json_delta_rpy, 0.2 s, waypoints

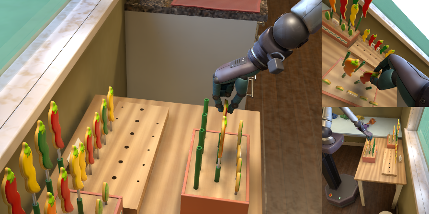R 403 280 261, 2 2 -100, 99 16 3, 0, tips 16 37 124, 16 57 125, 7 44 67, -10 42 60, -21 40 54. Base. Camera 250 1181 863, 28 -78 -56, -94 -34 2

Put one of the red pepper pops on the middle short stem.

{"arm": {"position": {"x": 0.0, "y": -0.2, "z": -0.6}, "grip": 0.01, "thumb": {"thumb_x": 0.0, "thumb_y": -2.3, "thumb_z": 0.0}, "index": {"index_x": 0.0, "index_y": 2.1, "index_z": 0.0}, "middle": {"middle_x": 0.0, "middle_y": 0.0, "middle_z": 0.1}, "ring": {"ring_x": -0.1, "ring_y": 0.2, "ring_z": -1.0}, "little": {"little_x": 0.5, "little_y": -0.1, "little_z": 0.2}}, "base": {"forward": 0.1, "left": 0.2, "turn_left": 0.0}}
